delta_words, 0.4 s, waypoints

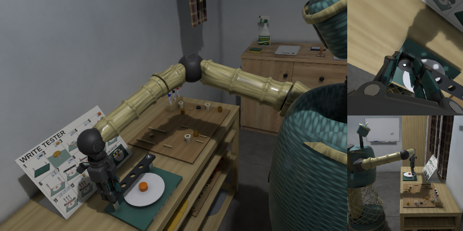R -320 671 604, 0 100 -1, 29 1 96, 35. Base. Camera 794, -7 53 85, 99 13 0

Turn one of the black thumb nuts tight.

R down 1 ccw 24 B500500500
